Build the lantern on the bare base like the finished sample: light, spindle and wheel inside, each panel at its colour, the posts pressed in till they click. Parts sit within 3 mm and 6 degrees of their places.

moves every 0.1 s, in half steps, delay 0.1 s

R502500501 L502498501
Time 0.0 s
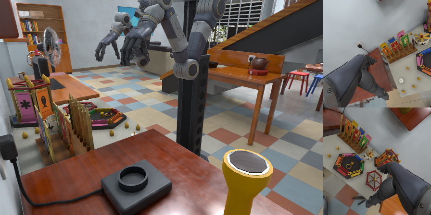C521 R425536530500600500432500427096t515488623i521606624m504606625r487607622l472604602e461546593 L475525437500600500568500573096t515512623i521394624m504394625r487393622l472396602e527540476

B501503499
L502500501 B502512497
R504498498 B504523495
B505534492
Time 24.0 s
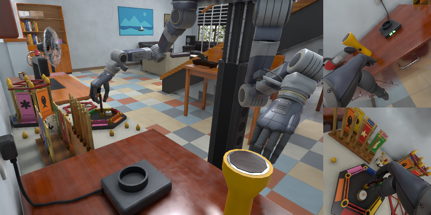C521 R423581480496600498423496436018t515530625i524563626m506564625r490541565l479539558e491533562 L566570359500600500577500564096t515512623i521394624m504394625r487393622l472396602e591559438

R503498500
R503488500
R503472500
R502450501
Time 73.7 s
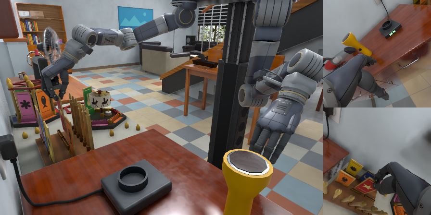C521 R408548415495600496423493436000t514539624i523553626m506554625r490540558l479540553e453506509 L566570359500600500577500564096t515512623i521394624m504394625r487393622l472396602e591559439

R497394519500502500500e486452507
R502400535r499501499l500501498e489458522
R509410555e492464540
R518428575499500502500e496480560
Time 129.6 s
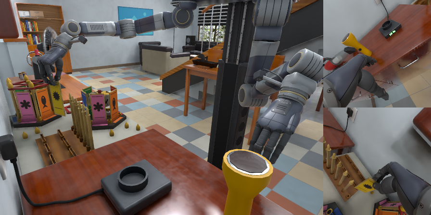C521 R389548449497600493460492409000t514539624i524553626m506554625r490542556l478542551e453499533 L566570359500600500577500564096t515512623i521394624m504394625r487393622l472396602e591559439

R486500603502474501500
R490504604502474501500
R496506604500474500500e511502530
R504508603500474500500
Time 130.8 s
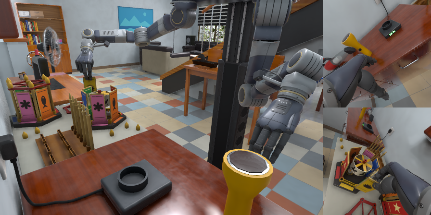C521 R409559501501600492513492401000t514539624i524553626m506554625r490542556l478542551e471511562 L566570360500600500577500564096t515512623i521394624m504394625r487393622l472396602e591559439

R564514486500494500500
R543510487
R526506491
R515502494
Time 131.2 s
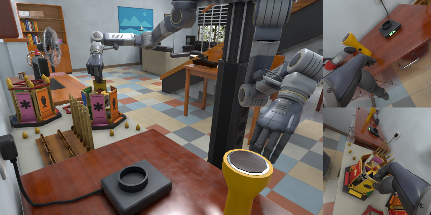C521 R419561499501600492515492402000t514539624i524553626m506554625r490542556l478542551e477515566 L566570359500600500577500564096t515512623i521394624m504394625r487393622l472396602e591559438

hold
hold
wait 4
R501498498
hold
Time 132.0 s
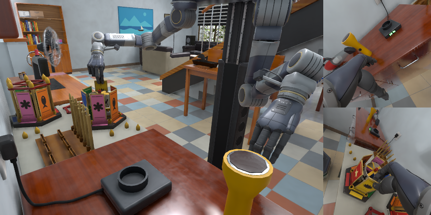C521 R420561498501600492515492402000t514539624i524553626m506554625r490542556l478542551e478515566 L566570360500600500577500564096t515512623i521394624m504394625r487393622l472396602e591559438

hold
hold
R503502500503500500500
R501504498
R501504498503502500500
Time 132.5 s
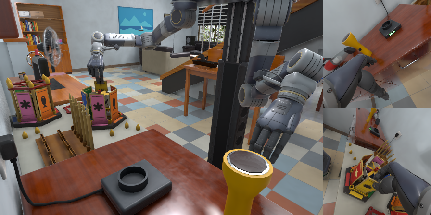C521 R419562498501600493515493401000t514539624i524553626m506554625r490542556l478542551e477515565 L566570360500600500577500564096t515512623i521394624m504394625r487393622l472396602e591559438

R501504498
R503504500
R503506500
R503508500
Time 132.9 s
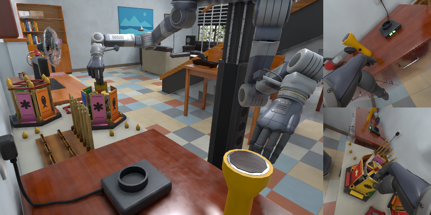C521 R419563498501600494514494401000t514539624i524553626m506554625r490542556l478542551e477516565 L566570360500600500577500564096t515512623i521394624m504394625r487393622l472396602e591559438

R503510500e497496500
Re499496502
R502500501
hold
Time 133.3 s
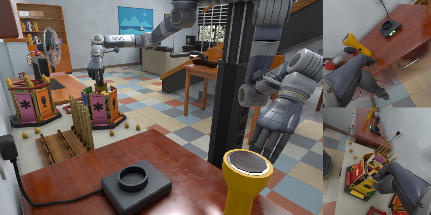C521 R419565498501600494514494401000t514539624i524553626m506554625r490542556l478542551e477515565 L566570360500600500577500564096t515512623i521394624m504394625r487393622l472396602e591559438

hold
hold
R503504500500494500500
R503510500500486500500
R504510498500484500500
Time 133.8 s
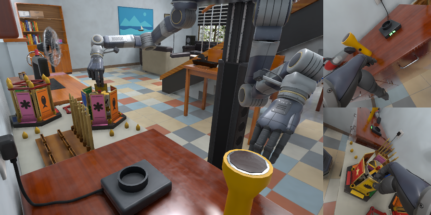C521 R419566498502600494519494402000t515539624i524553626m506554625r490542556l478542551e476516564 L566570360500600500577500564096t515512623i521394624m504394625r487393622l472396602e591559438

R501506498500486500500t501511496i498493497m500495497
R503502500500490500500t500504499i499497499m500499499
Rt500499500i500501500m500501500
Rt500498500i500502500m500503501
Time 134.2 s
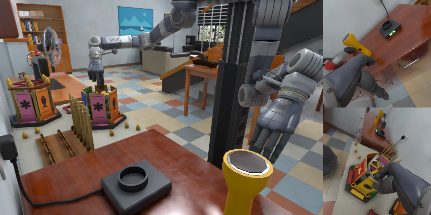C521 R420567498502600494526493404000t515538625i524554626m506554625r490542556l478542551e474515562 L566570359500600500577500564096t515512623i521394624m504394625r487393622l472396602e591559438

Rt500497500i500503500m500504501
Rt500497500m500504500
Rm500502500
Rt500499500i500502500r500500503l501498502
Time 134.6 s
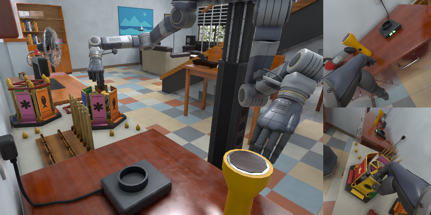C521 R420567498502600494526493404008t515535625i524557626m506558625r490542556l478542551e474515562 L566570360500600500577500564096t515512623i521394624m504394625r487393622l472396602e591559438

Ri500501499r500499504l500499503
Rr500498507l501498506
Rr500499504l500499504
Rr500500504
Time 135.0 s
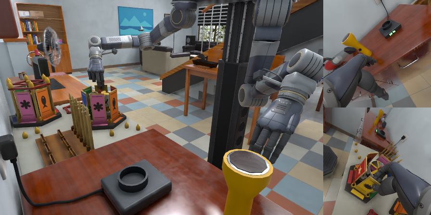C521 R420567498502600494526493404008t515535625i524558625m506558625r490541562l479540556e474515562 L566570360500600500577500564096t515512623i521394624m504394625r487393622l472396602e591559438

Rr500500502l500500502
Rr500500502
Rr500500502
Rr500500502l501500501
Rr500499501
Rl500500501
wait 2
Rt500496500i500505500m500505500
hold
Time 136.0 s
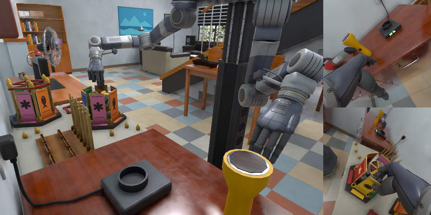C521 R420567498502600494526493404008t515535625i524558625m506558625r490540566l478539559e474515562 L566570360500600500577500564096t515512623i521394624m504394625r487393622l472396602e591559438

Ri500504500
hold
hold
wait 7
R502486501
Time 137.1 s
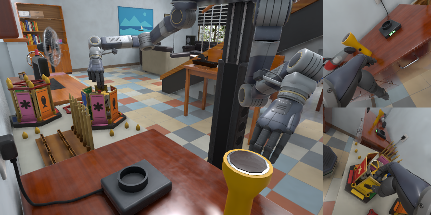C521 R420567498502600494526493404017t515531625i524563625m506563625r490540566l478540559e474515562 L566570360500600500577500564096t515512623i521394624m504394625r487393622l472396602e591559438

R503474500
R502464494
R499458486502502501500t500498500i500501500m500501500
R493454468502508501500e483476496
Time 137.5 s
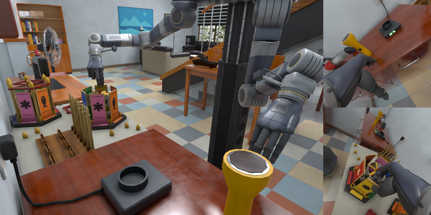C521 R419563497502600494526493404017t515531625i524563625m506563625r490540566l478540559e474514563 L566570360500600500577500564096t515512623i521394624m504394625r487393622l472396602e591559438

R489452448502514501500i500501500e478474489
R485456427502518501500e471478478
R483462412500524500500e466480469
R481472405500526500500
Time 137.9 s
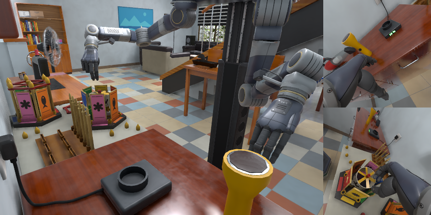C521 R416552484501600495515495401020t514529625i524564625m506564625r490540566l478540559e467507558 L566570360500600500577500564096t515512623i521394624m504394625r487393622l472396602e591559438

R481484402502526501500
R481494402502526501500
R481500402502526501500e465486442
R484506408500522503500e468484442
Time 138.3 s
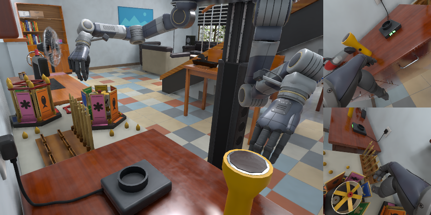C521 R411549462501600497494497400020t514529625i524564625m506564625r490540566l478540559e459505546 L566570359500600500577500564096t515512623i521394624m504394625r487393622l472396602e591559438

R485510416500518503500
R487512429500512503500
R489512441
R494510461500502500500
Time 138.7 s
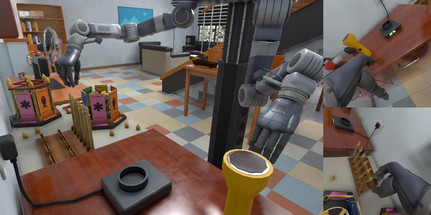C521 R408551446499600497483497401020t514529625i524564625m506564625r490540566l478540559e455503536 L566570359500600500577500564096t515512623i521394624m504394625r487393622l472396602e591559439

R498508477
hold
hold
R502498501
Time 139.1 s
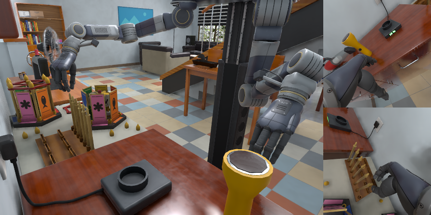C521 R406553440500600497482497402020t514529625i524564625m506564625r490540566l478540559e453504530 L566570359500600500577500564096t515512623i521394624m504394625r487393622l472396602e591559439

hold
hold
hold
R503510500
R503522500t501505500i500496500m500496500
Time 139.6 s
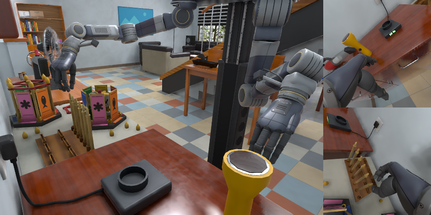C521 R406553440499600497482497402020t514529625i524564625m506564625r490540566l478540559e453504530 L566570359500600500577500564096t515512623i521394624m504394625r487393622l472396602e591559439

R502530501t501506500m500495500
R502532501t500506500i500495500m500495500
R503524500t500505500i500495500m500495500e503508497
R503514500t500505500i500495500m500495500e501502498
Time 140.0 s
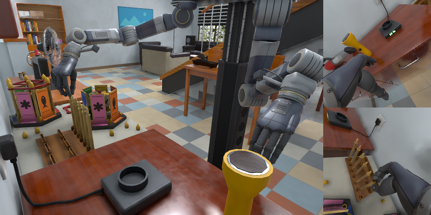C521 R406560439500600497482497402009t515535625i524559625m506559625r490540566l478540559e454507529 L566570359500600500577500564096t515512623i521394624m504394625r487393622l472396602e591559439

R503506503t500505500i500495500m500495500
Rt500505500i500495500m500495500
Rt500505500i500495500m500495500
Rt500505498i499499499m500498498
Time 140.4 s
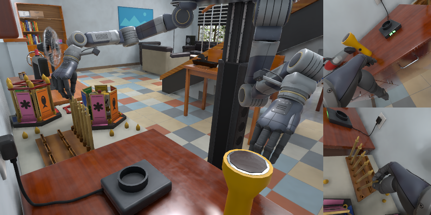C521 R406562440499600497482497402000t515539625i524554626m506554626r490540566l478540559e454508529 L566570359500600500577500564096t515512623i521394624m504394625r487393622l472396602e591559439

Rt500506498i499499499r500500498l501500498
Rt500508497i499496498m500497498r500500497
R503496500t500506499l501500497
R503488500m500497500r500500497
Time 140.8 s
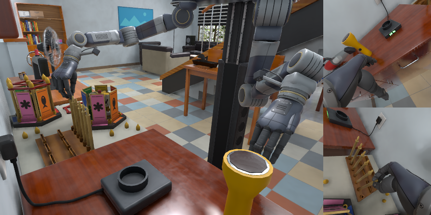C521 R406562440500600497482497402000t515542624i524554626m506552625r490540564l479540557e454508529 L566570359500600500577500564096t515512623i521394624m504394625r487393622l472396602e591559439

R502478501r500501498l500501498
R500468503
R500460506
R494458516
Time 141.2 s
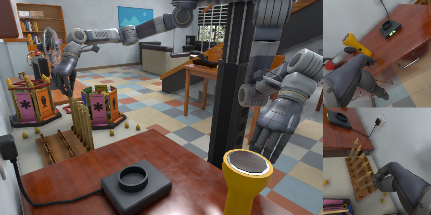C521 R406556440499600497482497402000t515543625i524552625m506552625r490541561l479540555e454505530 L566570359500600500577500564096t515512623i521394624m504394625r487393622l472396602e591559439

R486458532
R473460556500498500500e501476527
R465464575500496500500
R462472588500494500500
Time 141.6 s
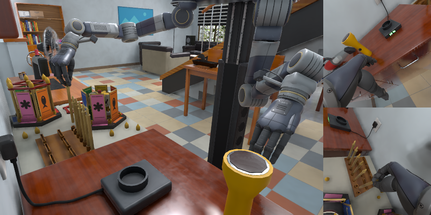C521 R401548449499600497483497401000t515543625i524552625m506551625r490541561l479541555e454501536 L566570359500600500577500564096t515512623i521394624m504394625r487393622l472396602e591559439

R467482595500494500500
R473490597500494500500e513494537
R478498600500494500500
R490504602500494500500
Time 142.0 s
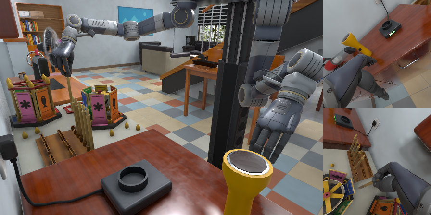C521 R394545470499600497488497401000t515543625i524552625m506551625r490541561l479541555e457500544 L566570360500600500577500564096t515512623i521394624m504394625r487393622l472396602e591559439

R504510600500494500500
R518514596500494500500t501504498m500498499r500501499
R534516589500494500500l500500499e536510557
R551516580501494498500
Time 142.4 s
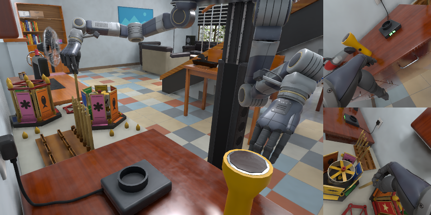C521 R395547492499600496493496400000t515543624i524552625m506551625r490541561l479541555e464503556 L566570360500600500577500564096t515512623i521394624m504394625r487393622l472396602e591559439

R564516570501496498500r500500499
R573514556500496500500
R581512547500494500500e565524553
R582510536500494500500e563518546
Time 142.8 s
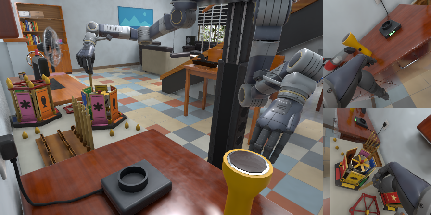C521 R410551507499600496496496400000t515544624i524552625m506551625r490541560l478541554e478509569 L566570360500600500577500564096t515512623i521394624m504394625r487393622l472396602e591559439

R580508523e560518538
R571506515501498498500
R560502509501498498500
R549502504
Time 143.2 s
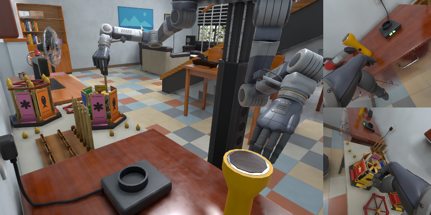C521 R426553512499600497499497400000t515544624i524552625m506551625r490541560l478541554e491513576 L566570360500600500577500564096t515512623i521394624m504394625r487393622l472396602e591559438

R537502503
R527500502498498499500
R520500501
R513500500
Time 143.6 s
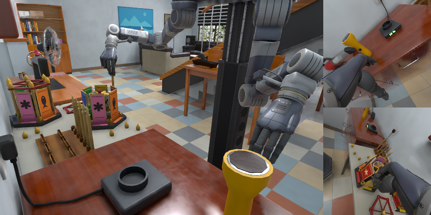C521 R433553513500600496500496400000t515544624i524552625m506551625r490541560l478541554e495515578 L566570359500600500577500564096t515512623i521394624m504394625r487393622l472396602e591559438

R508500499
hold
hold
hold
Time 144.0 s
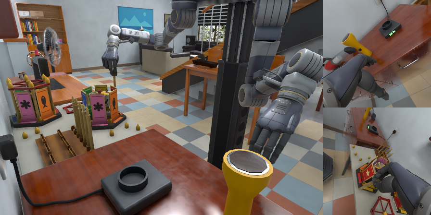C521 R434554512500600496500496400000t515544624i524552625m506551625r490541560l478541554e496516578 L566570359500600500577500564096t515512623i521394624m504394625r487393622l472396602e591559438

hold
hold
R500498494
R498498487
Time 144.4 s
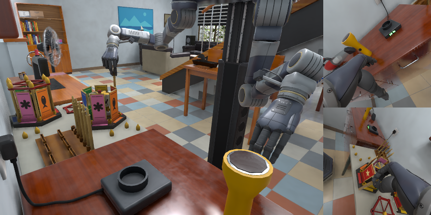C521 R434554512500600496500496400000t515544624i524552625m506551625r490541560l478541554e496516578 L566570360500600500577500564096t515512623i521394624m504394625r487393622l472396602e591559438

R494500479e483492496
R492500475
R491500474
R490500471500500500500
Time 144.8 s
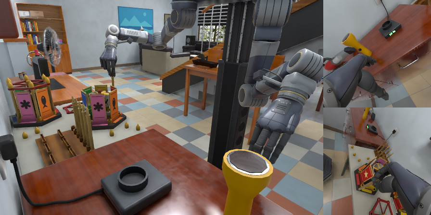C521 R433554508500600496500496400000t515544624i524552625m506551625r490541560l478541554e493514577 L566570359500600500577500564096t515512623i521394624m504394625r487393622l472396602e591559438

R492502475
R496502481
R498502487500502500500
R498500493
